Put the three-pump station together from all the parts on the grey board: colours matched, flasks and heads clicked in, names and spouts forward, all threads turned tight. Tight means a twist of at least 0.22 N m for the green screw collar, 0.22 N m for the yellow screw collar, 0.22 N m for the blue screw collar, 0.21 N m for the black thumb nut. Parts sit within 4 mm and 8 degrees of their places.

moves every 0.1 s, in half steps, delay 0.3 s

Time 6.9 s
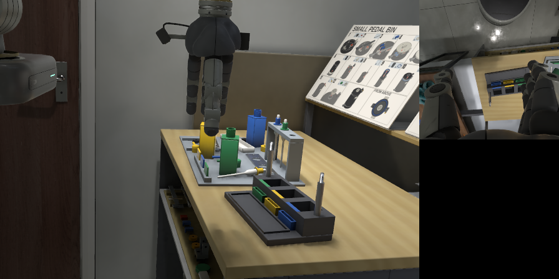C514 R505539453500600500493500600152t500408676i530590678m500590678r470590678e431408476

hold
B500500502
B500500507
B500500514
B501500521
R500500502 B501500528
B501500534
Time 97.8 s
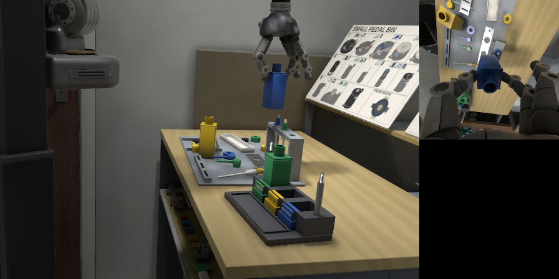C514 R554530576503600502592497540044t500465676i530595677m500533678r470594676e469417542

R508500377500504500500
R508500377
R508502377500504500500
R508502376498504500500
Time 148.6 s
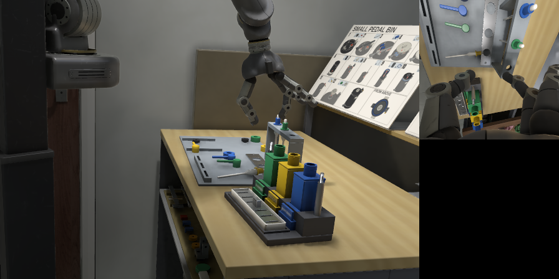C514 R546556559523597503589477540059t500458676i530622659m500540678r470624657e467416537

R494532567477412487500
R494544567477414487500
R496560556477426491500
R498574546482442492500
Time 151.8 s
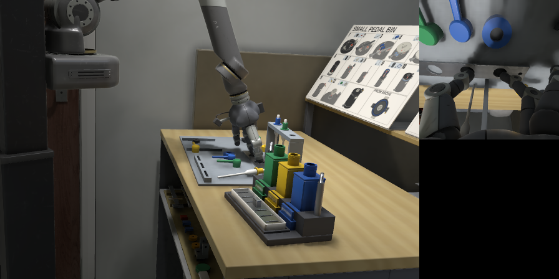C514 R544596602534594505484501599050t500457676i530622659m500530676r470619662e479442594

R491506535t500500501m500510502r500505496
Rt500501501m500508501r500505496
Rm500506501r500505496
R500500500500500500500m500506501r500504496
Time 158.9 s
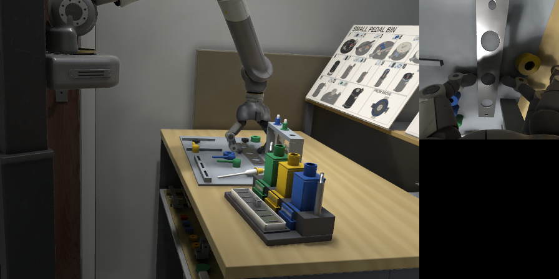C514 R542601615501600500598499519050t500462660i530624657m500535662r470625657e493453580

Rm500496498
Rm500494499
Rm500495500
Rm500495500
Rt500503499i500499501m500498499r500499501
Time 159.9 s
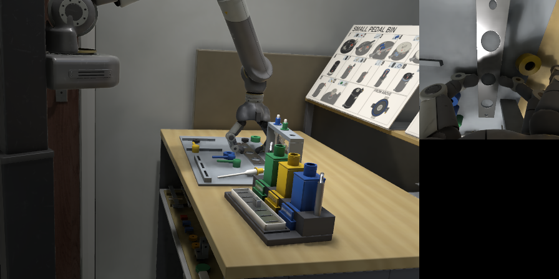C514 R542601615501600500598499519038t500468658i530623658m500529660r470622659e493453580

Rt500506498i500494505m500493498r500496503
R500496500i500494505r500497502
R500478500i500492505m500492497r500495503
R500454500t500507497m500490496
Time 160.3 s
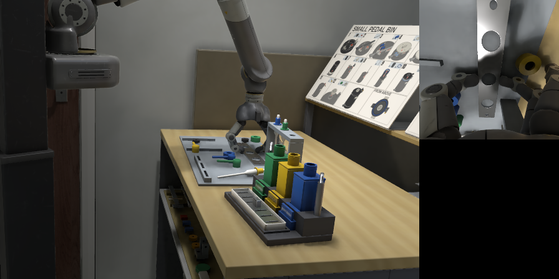C514 R542601615501600500598499519037t500468658i530615664m500529660r470613666e493453580

R501420496i500495503m500489496r500494504
R500398492t500508497i500493504r500493504
R501386485i500492504m500487495r500493504
R502386473
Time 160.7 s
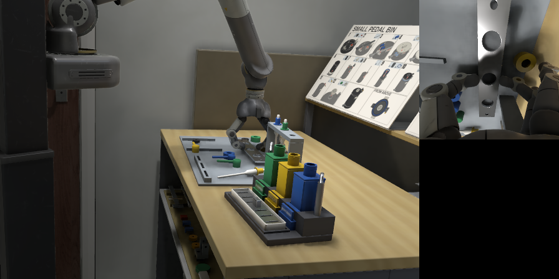C514 R542594615501600500598499519037t500469658i530607670m500529660r470608669e490446578

R505388456i500494503r500495503
R507400437500498500500
R508422414
R510446397498498502500e478466435
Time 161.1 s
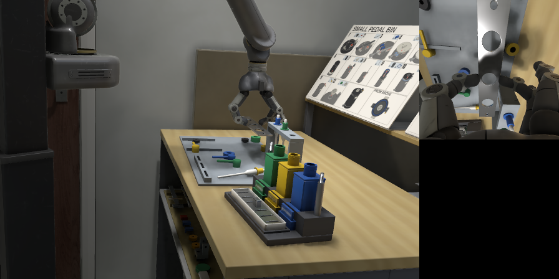C514 R543570611501600500598499519037t500469659i530599674m500529660r470601673e481430570

R512472387498498502500
R513490382500496502500
R511498381
R511500381498498500500
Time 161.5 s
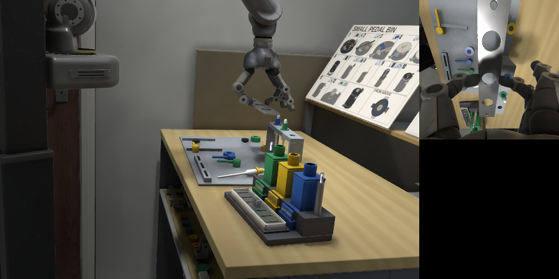C514 R545554591501600500598499521037t500469659i530595676m500529660r470598675e475422557

R511502381498498500500
R513502381
R513502381498498500500
R510502379498496500500
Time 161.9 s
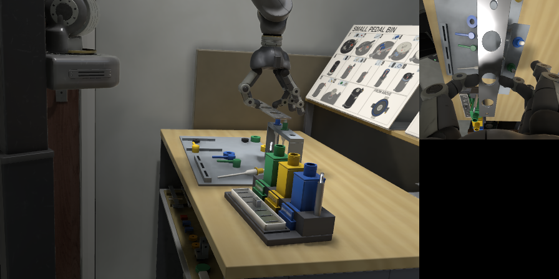C514 R547554568501600500597499523037t500469659i530595676m500529660r470598675e474421548

R511500381500496500500
R511500381500498500500
R513500381498498500500
R511504383498496500500
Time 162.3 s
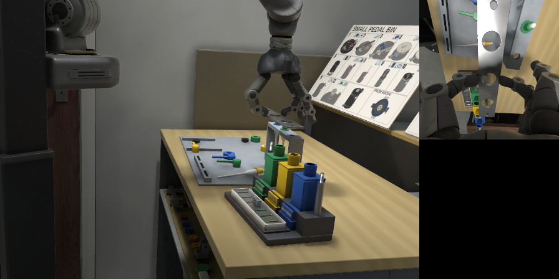C514 R550555538500600500597500526037t500469659i530595676m500529660r470598675e474422534

R511506381e505524439
R510512385500498500500e507528439
R509520402
R508528426500498498500
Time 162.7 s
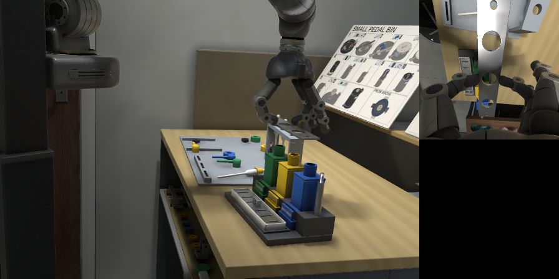C514 R553555512500600500596500528037t500469659i530595676m500529660r470598675e475426522

R505530458
R500526482
R499516496
R500506502
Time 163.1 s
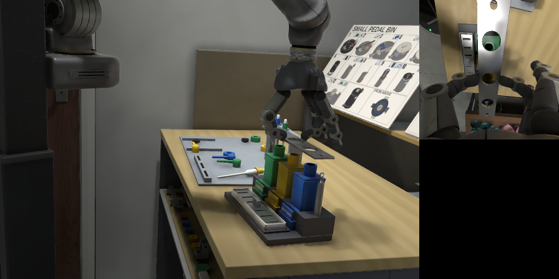C514 R555560493500600500596499530037t500469659i530595676m500529660r470598675e478433513

hold
hold
hold
R498502500
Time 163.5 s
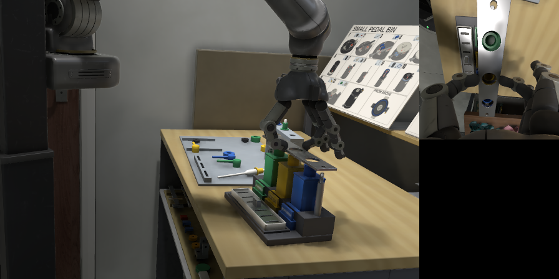C514 R555564492501600500596499530037t500469659i530595676m500529660r470598675e479434512

R498506500500500498500
R498514498
R498522498
R498528500
R500524502
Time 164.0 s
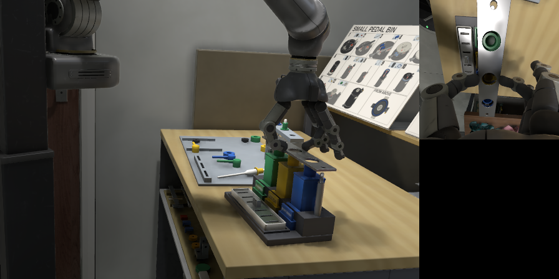C514 R554565492502600500596499529037t500469659i530595676m500529660r470598675e479434512

R500516500
R500508500
hold
hold
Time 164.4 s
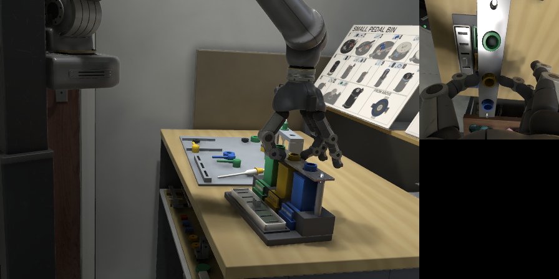C514 R554570492501600500596499530037t500469659i530595676m500529660r470598675e481437511

hold
R500500500t500504498m500494498
R500500500500498500500t500500501m500499500
Rt500498500m500502500
R500500500500500500500t500497500m500503500
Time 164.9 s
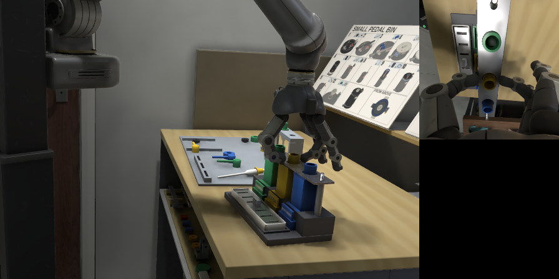C514 R554571492502600500596499530037t500469659i530595676m500529660r470598675e481437511

Rt500494500i500504498m500505500r500503498
Rt500493503i500516491m500506503r500515491
Rt500495502i500517490r500516490
Ri500516490r500516489
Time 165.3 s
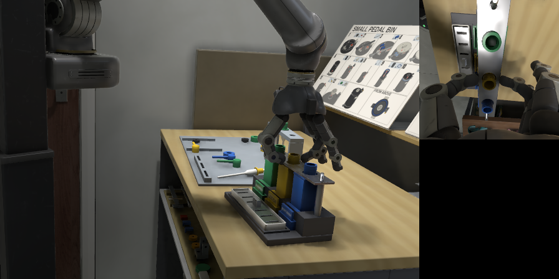C514 R554571492502600500595499530042t500466659i530596676m500532661r470598675e481437511

Rt500499501i500513490r500511491
Rt500494505i500510492m500507505r500508494
Rt500479514i500507494m500524514r500506496
Rt500460516i500505496m500536515r500504497
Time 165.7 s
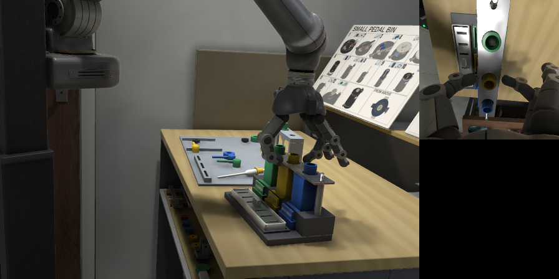C514 R554571492502600500595499530051t500461661i530616664m500536663r470617663e481437511

Rt500459510m500539509r500502498
Rt500471503m500527502
Rt500483498m500516498r500502498
Rt500491498r500504497
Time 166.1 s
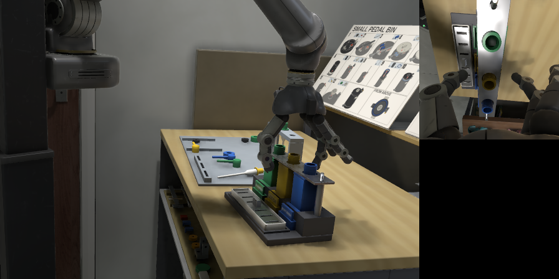C514 R554571492502600500595499530125t500425678i530624657m500574680r470623659e481437511

hold
R500496500t500502499m500496500r500502498
R498480500t500511499m500488500
R495462507m500488500
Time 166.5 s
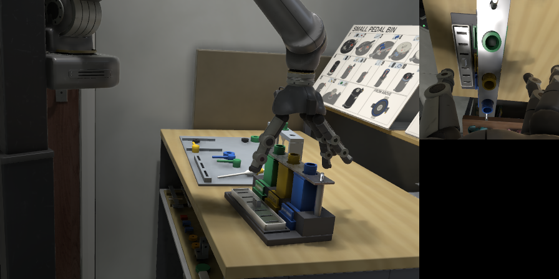C514 R554571492502600500595499530152t500408676i530625657m500589678r470624657e481437511

R485452536t500510499m500489500
R474454569t500508500m500489500
R464470596t500508500m500489500
R458486609500498502500t500507500m500489500
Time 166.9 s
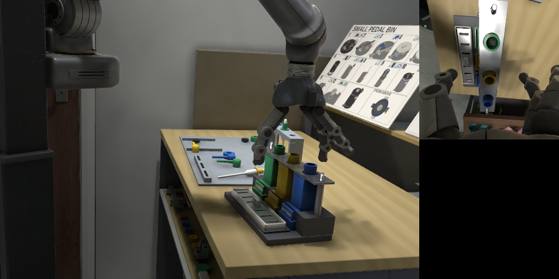C514 R553564495502600500595498530133t500420676i530624657m500576678r470625657e478432514

R457500612t500507500m500489500
R457506612500498502500t500507500m500489500
R455508612t500508500m500489500
R457506612t500509500m500489500
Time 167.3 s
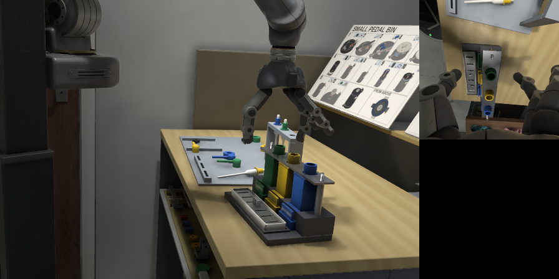C514 R544560517502600500595498531110t500428676i530624657m500562678r470625657e472423525

R457506612500498502500t500509500m500488500e489484543
R457508612t500509500m500488500
R457508612t500509500m500488500
R457506612502498500500t500510500m500488500
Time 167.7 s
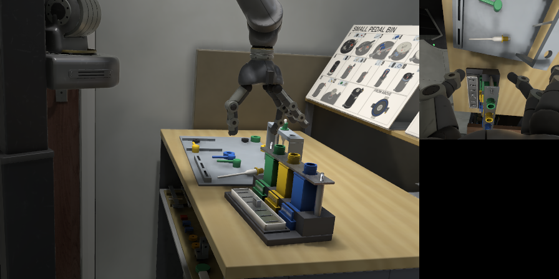C514 R535562542501600499595499532087t500437676i530624657m500548678r470625657e469418537

R457506612t500509500m500494500
R457508610500498502500t500511499m500494499
R457508612500498502500t500511499
R457508612t500512500m500497500
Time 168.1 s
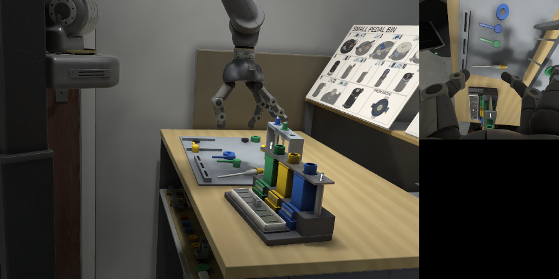C514 R525563567502600500594499533063t500448677i530624657m500535678r470625657e467416548

R457506612500498500500t500512500
R455506612t500501500m500498500
R457508612502498502500t500504499i500497503m500491498r500496503
R457508612502498502500t500502500i500501500m500499500r500499500
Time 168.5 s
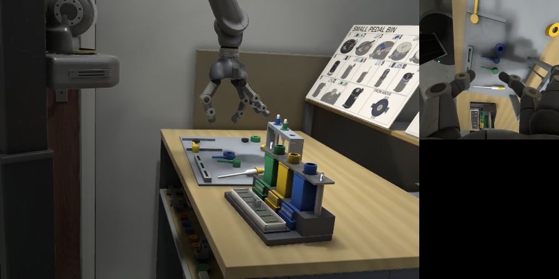C514 R515565591501600499594500534047t500461676i530624657m500531678r470625657e466416562

R457510610t500506499i500498501m500495499r500499501e499516553
R457514610500498500500t500503500i500501499m500504501r500503498
R460526607t500503500i500502498
R461540601502498500500i500503497
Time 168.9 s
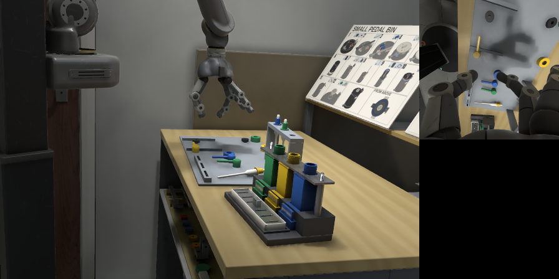C514 R506567616500600500594500535039t500464676i530624658m500527677r470623658e464418574

R470556576i500504496
R480564549502498500500
R491554524
R498538509
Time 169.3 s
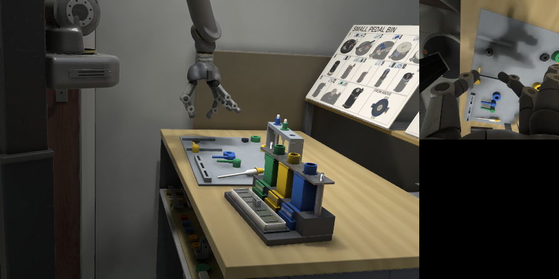C514 R497576637500600499593500536039t500467676i530621660m500530678r470625656e465426589

R500522500
R502510498
hold
hold
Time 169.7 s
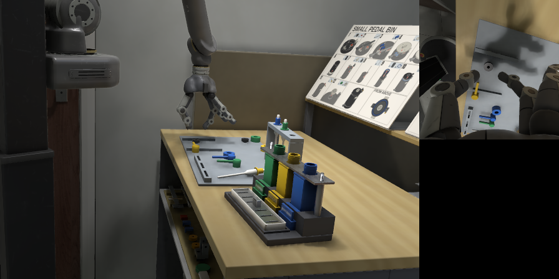C514 R496585640500600500593500537039t500467676i530621660m500530678r470625657e468432595

hold
R500514500
R500528500
R500540498
R500542500
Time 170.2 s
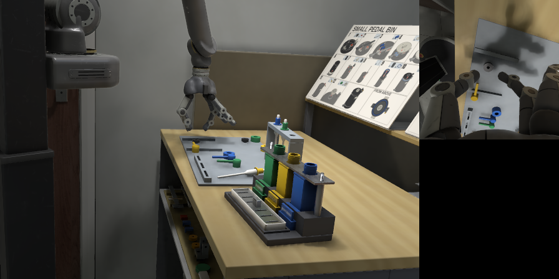C514 R496585640500600500593500536039t500467676i530621660m500530678r470625657e469433596

R500534498
R500522500
R500512500
R500506500
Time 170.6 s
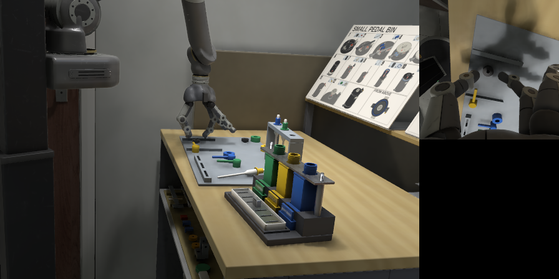C514 R496594640500600500593500537039t500467676i530621660m500530678r470625657e471439600

hold
hold
Rt500504500i500503497m500496500
Rm500495500
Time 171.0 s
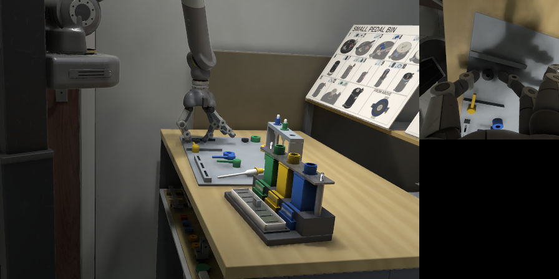C514 R496596640500600500593500536039t500467676i530621660m500530678r470625657e472440600

Rt500504500
Rt500504500i500504496m500495500
Rt500504500m500495500
Rt500504500m500495500
Rt500504500m500495500
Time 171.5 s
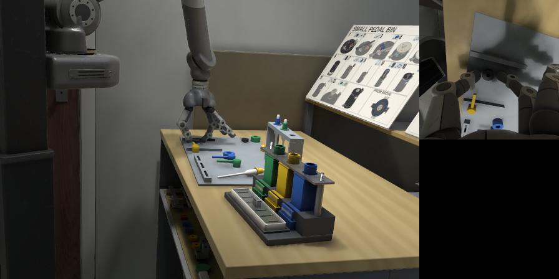C514 R496596640500600500593500536031t500471676i530620661m500526678r470625657e472440600

Rt500501500m500499500
Rt500502499i500504496m500496498r500499501
Rt500505499i500501499m500492497r500496504
Rt500507498i500497503m500488496r500491507
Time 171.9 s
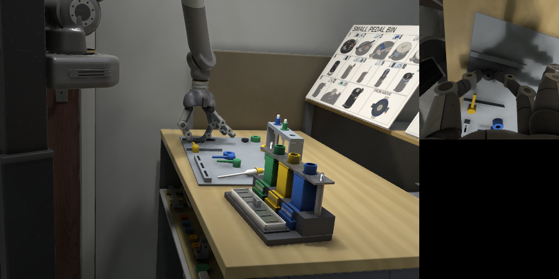C514 R496596640500600500593500536024t500474676i530620661m500521678r470625657e472440600

Ri500494505m500490497r500491507
Rt500508498i500494505m500490497r500492506
Ri500494505r500492506
Ri500495503r500492505
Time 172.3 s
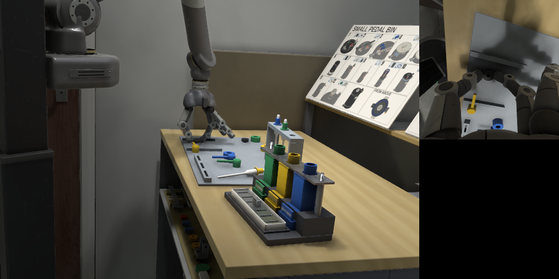C514 R496596640500600500593500537022t500474676i530617664m500519677r470618662e472440600

R500498500i500497502r500492505
R500482498i500496502r500492505
R503462493500498500500i500495503r500492505
R514444468500494500500r500493504
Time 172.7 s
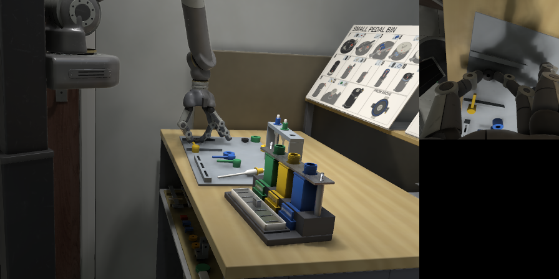C514 R496596640500600500593500536021t500475676i530609669m500520678r470608669e472440600

R524438441500490500500i500495503
R535442417500486502500
R540450403500484502500
R543460398500484500500r500498501
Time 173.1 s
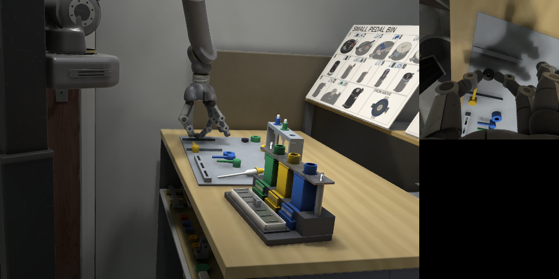C514 R498587636501600500592499539021t500475676i530604672m500520678r470600674e470431592

R545466396498484500500
R543468396498482502500e508478414
R544468394498482500500e504480413
R544468392500482500500e497482421
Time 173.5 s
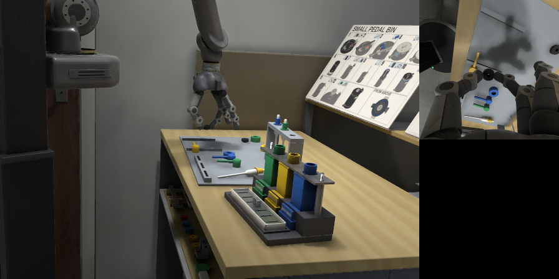C514 R507577615501600501586499550021t500475676i530601674m500520678r470598675e471423573

R542468394500482500500e494484428
R543468396498484500500
R545468396498484500500
R545468396500482500500
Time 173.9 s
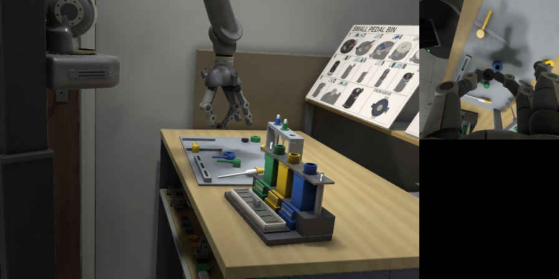C514 R516570591500600501578499562021t500475676i530601674m500520678r470597676e471419555

R543468396500482500500
R542468394498482500500
R542470394498482500500
R545470396498482500500
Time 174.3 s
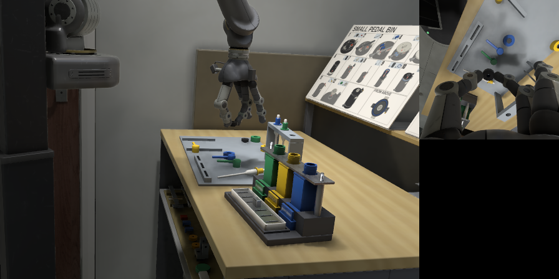C514 R526563568500600501569499572021t500475676i530601674m500520678r470597676e468417541

R544470394500482500500
R544476394500482500500
R543486396498484500500e507520447
R538506412498486500500
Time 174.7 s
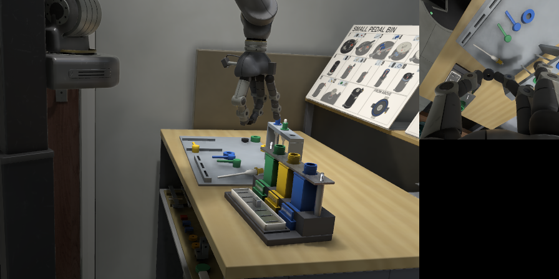C514 R536556545500600500559500581021t500475676i530601674m500520678r470597676e467417529

R530524430500488500500
R516532460
R505530487498498498500
R500520500498498498500
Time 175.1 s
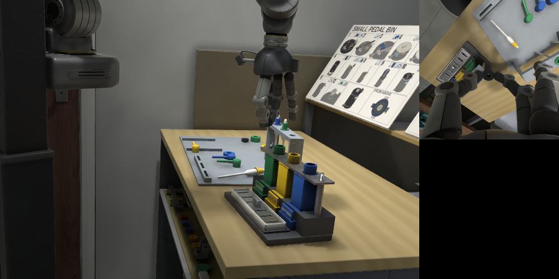C514 R545555524499600501549500587021t500475676i530601674m500520678r470597676e470423519

hold
R500502500
hold
hold
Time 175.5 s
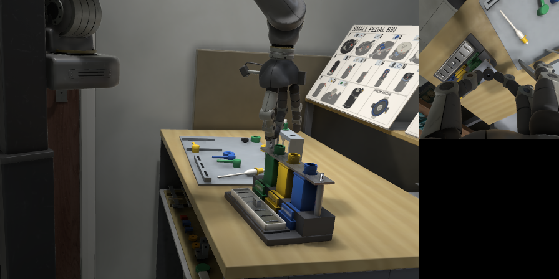C514 R546560521499600500546500589021t500475676i530601674m500520678r470597676e472425518

hold
hold
R500510500
R498520498498500500500
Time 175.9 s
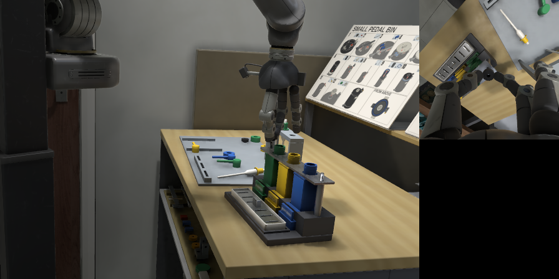C514 R546560521500600500546500589021t500475676i530601674m500520678r470597676e472425518

R500522498
R500520500498502500500
R500512500500508500500
R500502500500518500500
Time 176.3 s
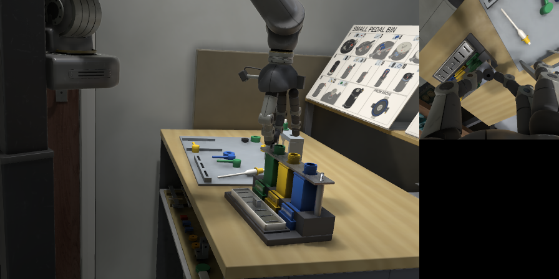C514 R546564520499600499546501589021t500475676i530601674m500520678r470597676e474427518

R500502500500538500500
R500502500500556500500
R500502500500572500500
R500502500500584500500
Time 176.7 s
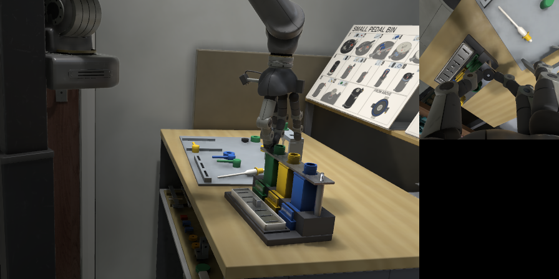C514 R546565520499600499560501580021t500475676i530601674m500520678r470597676e475427519

R502502500500588500500
R500502500500590500500
R500502498500590500500
R500502498500588500500
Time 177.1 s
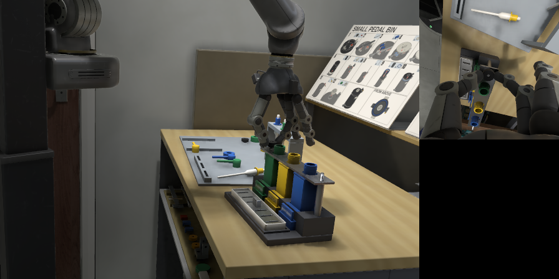C514 R546565520499600500594501533021t500475676i530601674m500520678r470597676e477426525

R500502498500588500500e504498520
R500502500500584500500
R500502500500552500500
R500502500500518500500
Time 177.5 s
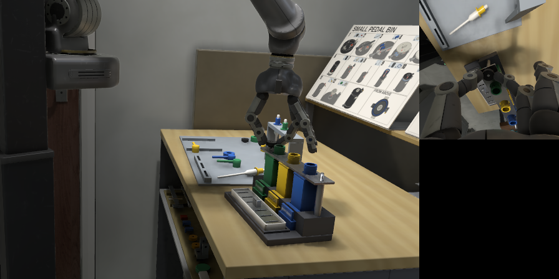C514 R546565520499600500594501467021t500475676i530601674m500520678r470597676e478426530

hold
hold
Rt500504499m500495499
R500502500500498498500t500501500m500499500
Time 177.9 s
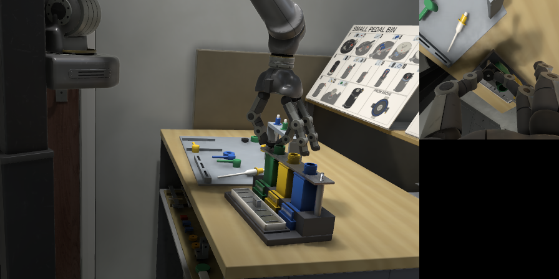C514 R546565520499600501584502446021t500475676i530601674m500520678r470597676e478426532

R500502500500492498500t500498500m500501500
R500502500500484498500t500497500m500503500
R500502502500466500500t500496500m500504500
R500500502500446500500
R500500500500434498500
